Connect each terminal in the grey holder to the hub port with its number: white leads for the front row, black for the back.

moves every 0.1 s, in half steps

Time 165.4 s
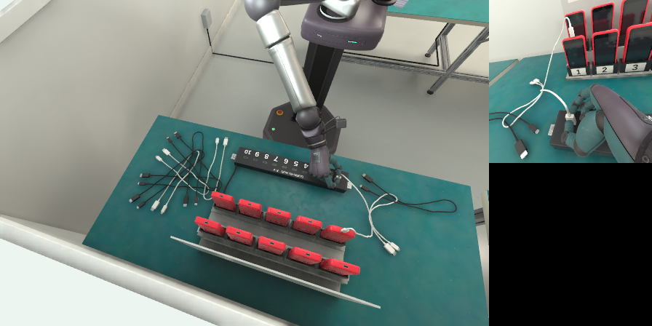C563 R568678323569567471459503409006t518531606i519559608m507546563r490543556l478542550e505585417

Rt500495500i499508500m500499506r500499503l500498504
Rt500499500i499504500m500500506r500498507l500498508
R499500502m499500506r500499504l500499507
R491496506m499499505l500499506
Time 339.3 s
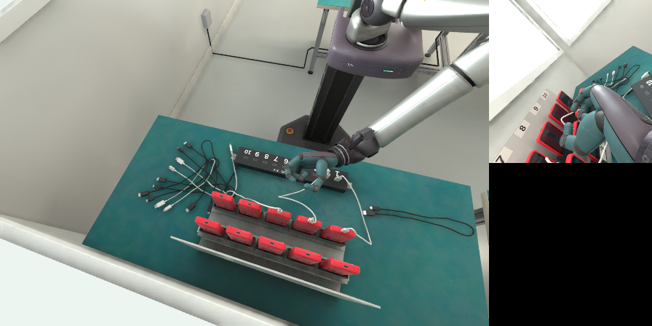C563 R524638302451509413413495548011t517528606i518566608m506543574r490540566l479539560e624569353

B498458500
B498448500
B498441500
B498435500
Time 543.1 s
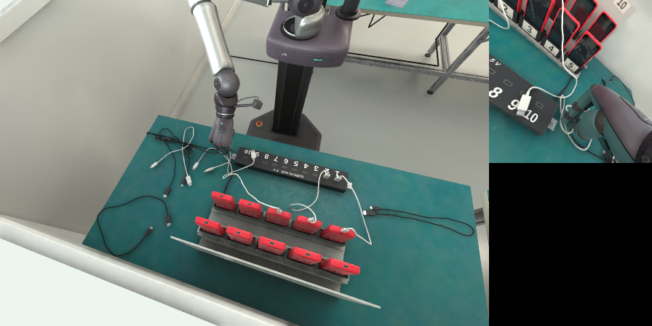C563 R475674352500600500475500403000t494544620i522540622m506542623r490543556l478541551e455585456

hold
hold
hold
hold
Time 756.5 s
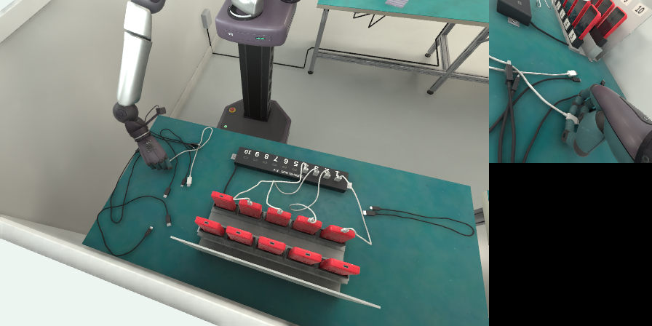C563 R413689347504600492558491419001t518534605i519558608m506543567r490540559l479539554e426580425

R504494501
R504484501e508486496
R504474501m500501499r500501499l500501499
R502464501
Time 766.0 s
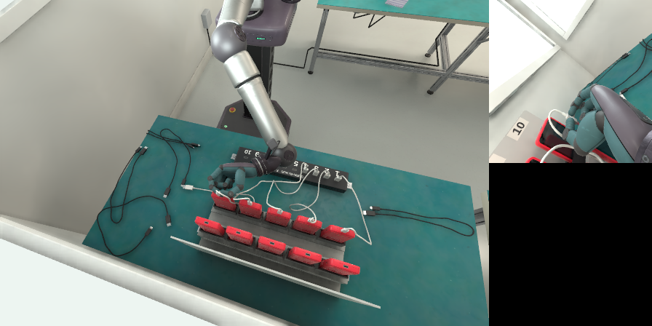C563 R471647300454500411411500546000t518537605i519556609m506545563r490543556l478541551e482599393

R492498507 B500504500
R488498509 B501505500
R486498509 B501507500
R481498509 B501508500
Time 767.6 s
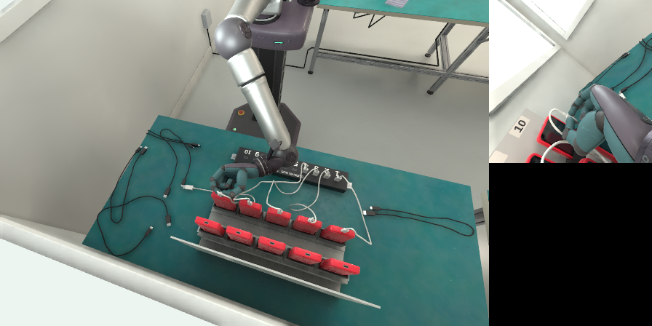C563 R473647299454500411411500546000t518537605i518556610m507545563r490543556l478541551e486593389

R455498521 B502518500
R453498523 B502518500
R455498521 B502518500
R455498521 B502517500
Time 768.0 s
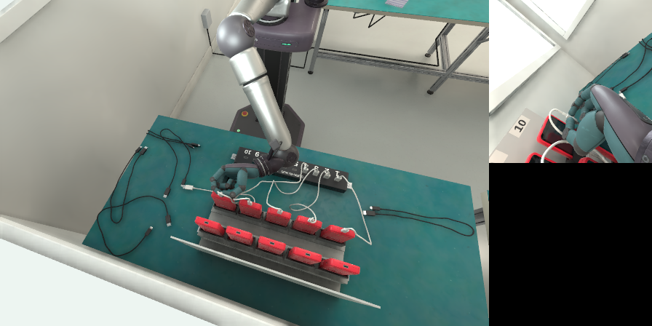C563 R473647299454500411411500546000t518537605i518556610m507545563r490543556l478541551e488590387

R456498520 B502517500
R457498521 B502517500
R457498521 B502517500
R460498520 B501516500
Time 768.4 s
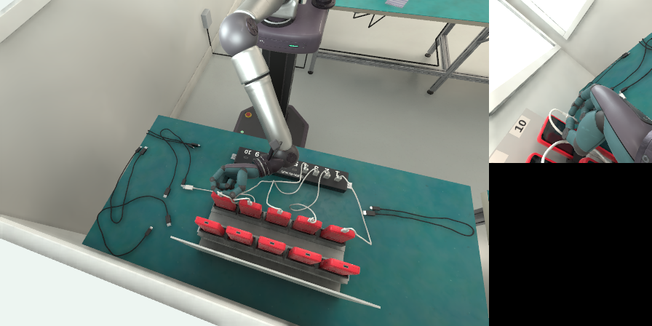C563 R473647299454500411411500546000t518537605i518556610m507545563r490543556l478541551e490588386

R459498519 B501515500
R461498519 B501514500
R463498517 B502513500
R467498515 B502512500
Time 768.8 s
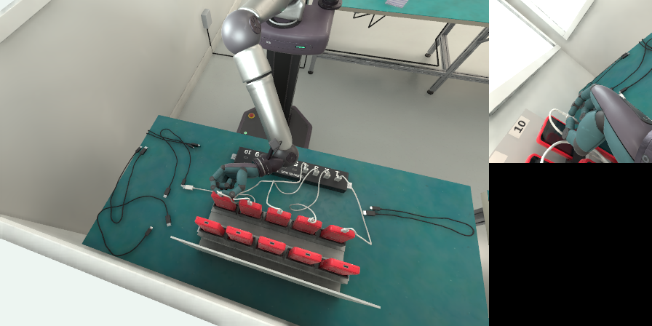C563 R473647300454500411411500546000t518537605i518556610m507545563r490543556l478541551e491587386

R469498515 B502511500
R472498514e476500512 B501510500
R476498512e480500510 B501509500
R479498512 B501507500
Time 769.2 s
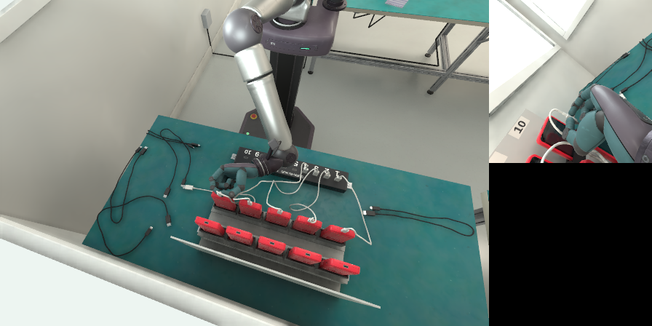C563 R472646300454500411411500546000t518537605i518556610m506545563r490543556l478541551e492586386

R483500510 B501506500
R487500508 B500505500
R490498507
B500502500
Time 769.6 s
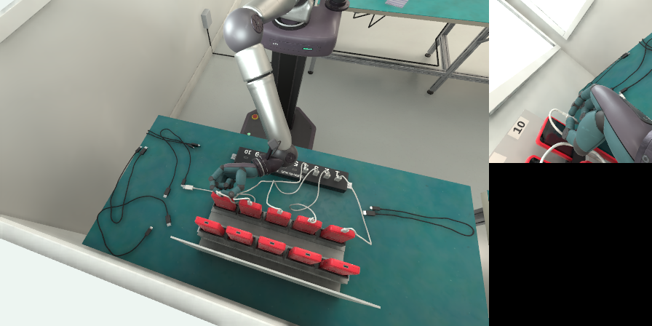C563 R472647300454500411411500546000t518537605i518556610m506545563r490543556l478541551e493586386

hold
hold
hold
hold
R498496503500484500500
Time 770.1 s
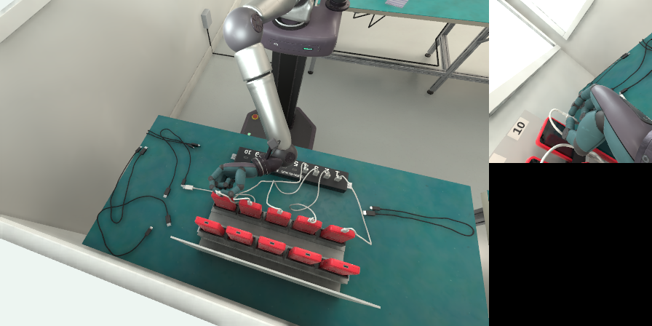C563 R472646300454500411411500546000t518537605i518556610m506545563r490543556l478541551e492586386

R495494504500468500500
R494492505500456500500
R494492505500450500500
R495494506500448500500
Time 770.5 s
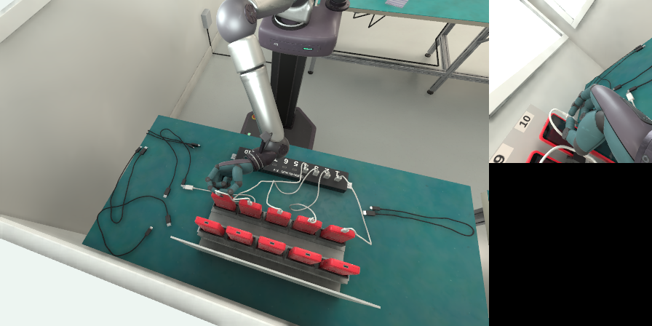C563 R472646300471500404404500529000t518537605i518556610m507545563r490543556l478541551e488581390

R496494505500446500500
R498494506500446500500
R498496506500446500500
R499496504500446500500
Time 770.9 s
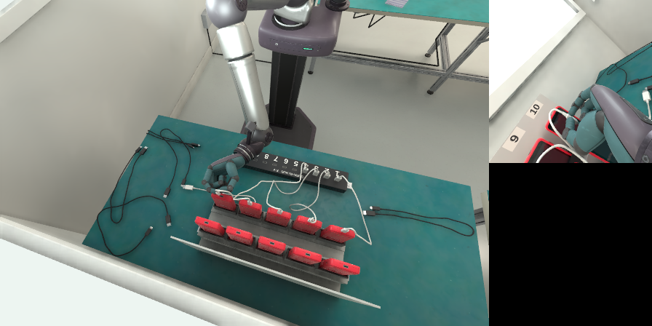C563 R472645300499500400400500501000t518537605i518556610m507545563r490543556l478541551e483575395

R499498504502446501500
R499498504502446501500
R498498503502446501500
R499500502500446500500
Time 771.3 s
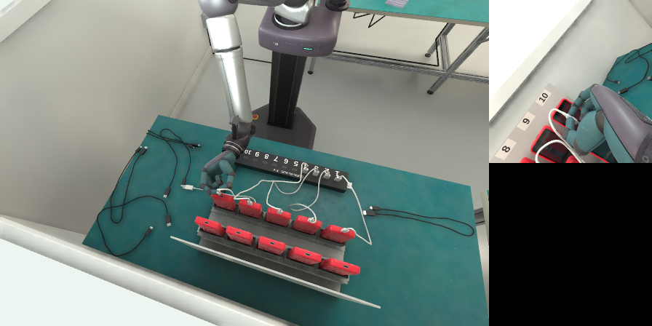C563 R473645300526500403403500474000t518537605i518556610m507545563r490543556l478541551e478572400

R499498502500446500500
R499500502500446500500
R500500500502446501500
R500500500502446501500
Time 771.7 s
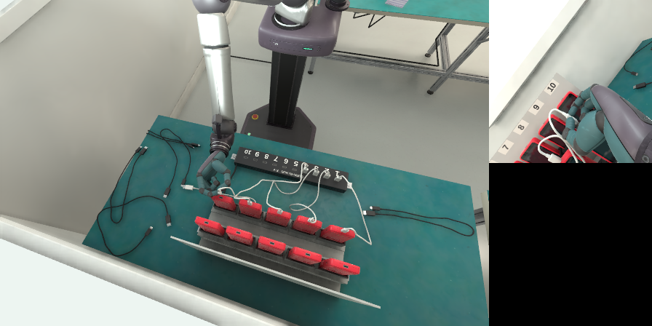C563 R474644300552500414414500448000t518537605i518557610m507545563r490543556l478541551e474573404

R501500498502446501500
R501500498502446501500
R501500496500446500500
R500500493500446500500
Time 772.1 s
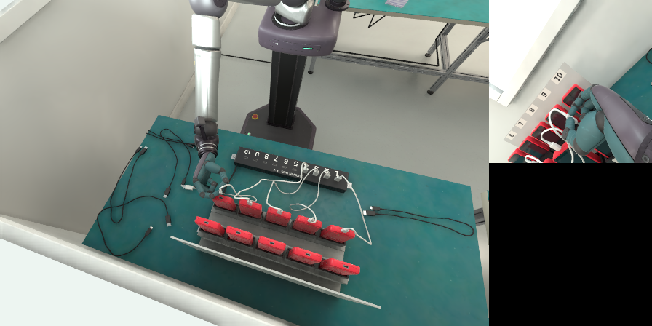C563 R475645301573501432432501427000t518537605i518557610m507545563r490543556l478541550e472576405

R500500490499448502500
R503500490499458502500
hold
hold
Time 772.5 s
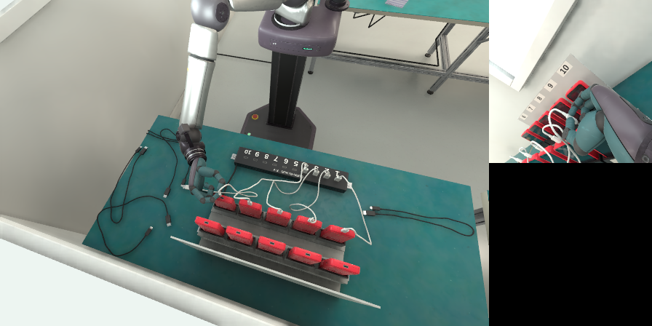C563 R475645300586501449449501414000t518537605i518557610m507545563r490543556l478541551e472582402

hold
hold
hold
hold
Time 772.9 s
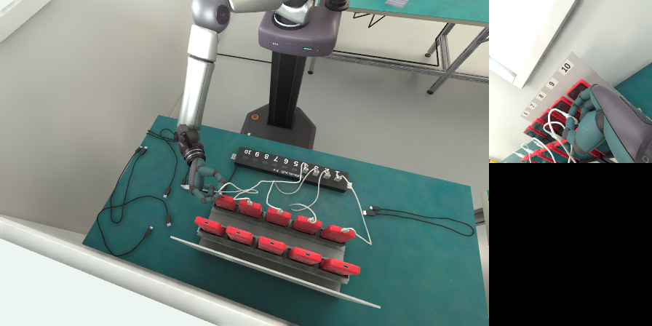C563 R475645300587502451451500413000t518537605i518557610m506545563r490543556l478541551e472582402

hold
hold
hold
hold
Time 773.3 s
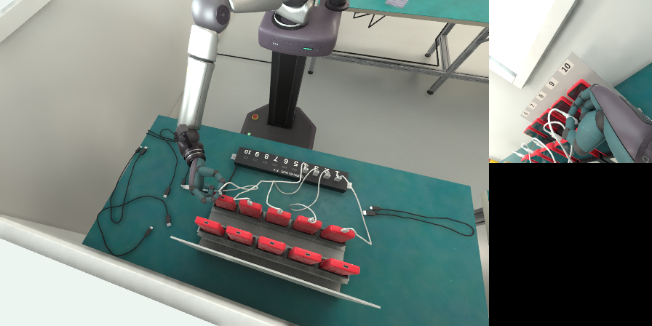C563 R475645300587502452452500413000t518537605i518557610m507545563r490543556l478541551e472582402

hold
R508498503 B501499500
R512498504 B502498500
R515498506 B504496500
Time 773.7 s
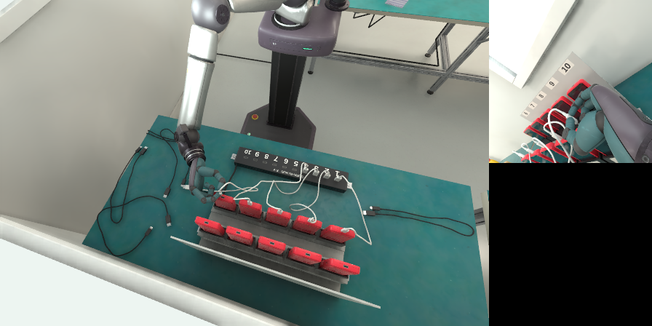C563 R475645300587502452451500413000t518537605i518557610m507545563r490543556l478541551e472582402

R520498510 B506494500
R524498511 B507493500
R528498513 B508492500
R533498517 B509490500
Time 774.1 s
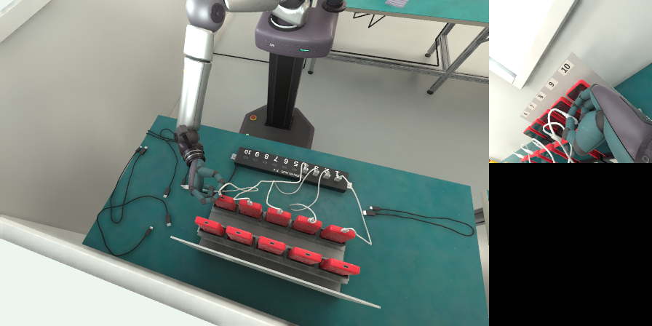C563 R475645300587501451451500413000t518537605i518557610m507545563r490543556l478541551e469580400

R536498519 B510489500
R537498520 B510489500
R539498521 B511489500
R541498522 B512488500
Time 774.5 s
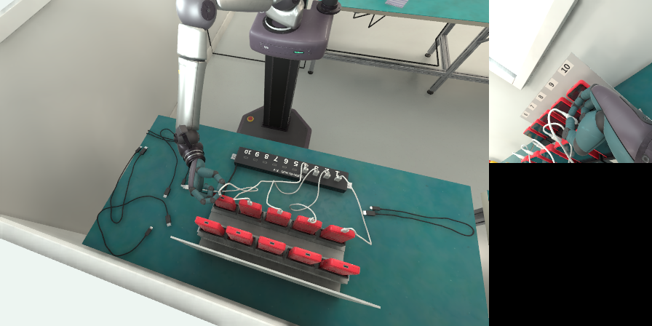C563 R475645300587501451451500413000t518537605i518557610m506545563r490543556l478541551e464577398

R541498522 B512487500
R541498522 B511487500
R541498522 B511488500
R542498521 B511489500
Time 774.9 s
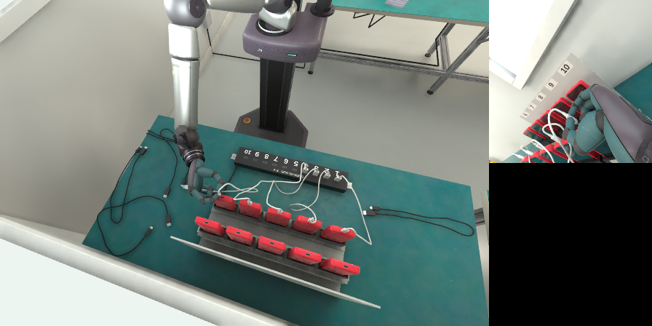C563 R474645300587501451451500413000t518537605i518557610m507545563r490543556l478541551e458574396

R539498518 B510490500
R537498517 B509490500
R531498518 B508491500
R528500516e496496505 B507492500
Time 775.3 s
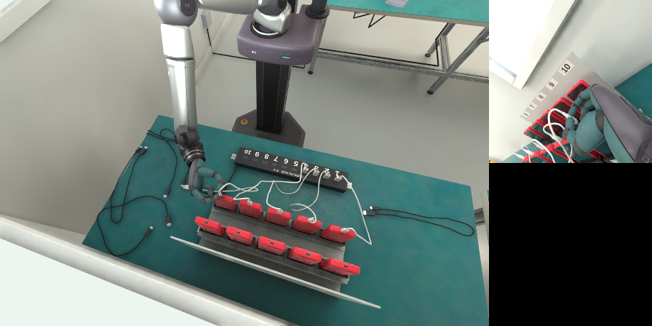C563 R475645300587501451451500413000t518537605i518557610m507545563r490543556l478541551e454572394

R523500512 B506494500
R520498510 B505496500
R514498508 B503497500
R511498506
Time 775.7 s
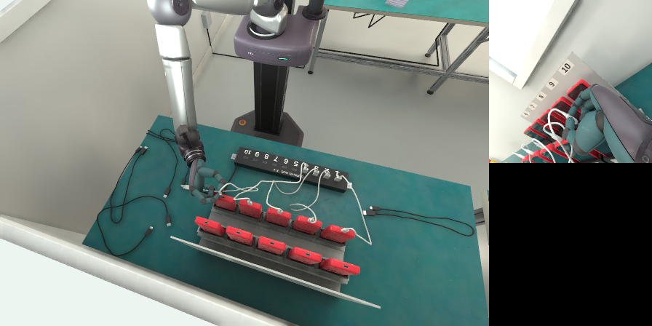C563 R475645300587501451451500413000t518537605i518557610m507545563r490543556l478541551e451571393

hold
R508498503 B501500500
R508500503 B501499500
R510500503 B502498500
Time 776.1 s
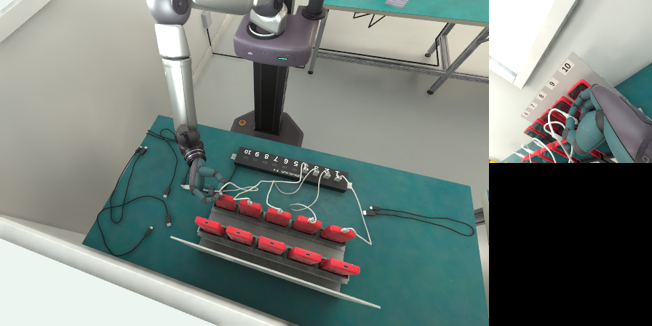C563 R475645300587501451451500413000t518537605i518557610m507545563r490543556l478541551e450571393

R511498506 B502497500
R512498507 B503497500
R515498506 B504496500
R517498507 B505496500
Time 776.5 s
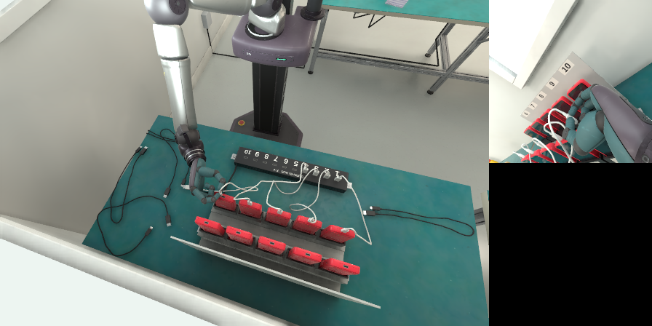C563 R475645300587501451451500413000t518537605i518557610m507545563r490543556l478541551e449571392

R517500507 B505495500
R518500509498500499500 B505495500
R522498511 B505494500
R522498511 B506494500
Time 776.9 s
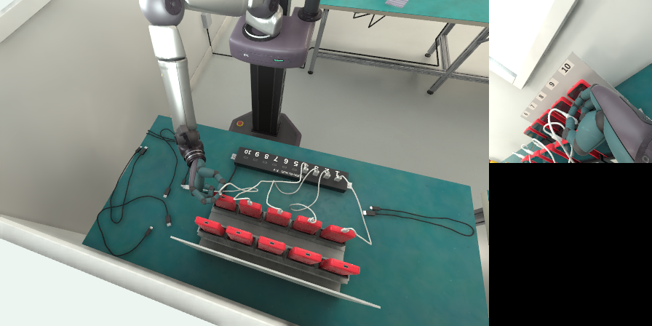C563 R475645300587501451451500413000t518537605i518557610m507545563r490543556l478541551e447570391

R523498512 B506493500
R525500513 B507493500
R527498515 B507493500
R527498515 B507493500
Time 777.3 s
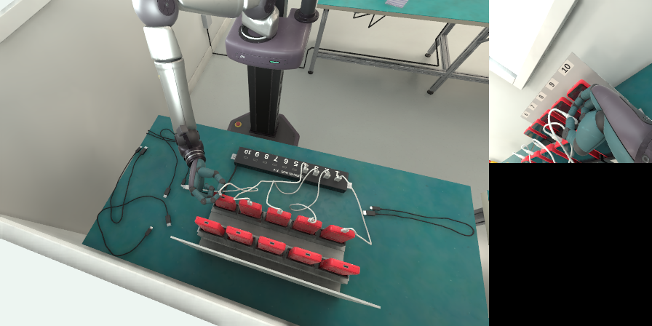C563 R475645300587501451451500413000t518537605i518557610m507545563r490543556l478541551e443570389

R528498513 B507492500
R529498514 B507492500
R529498514 B508492500
R529498514 B508492500
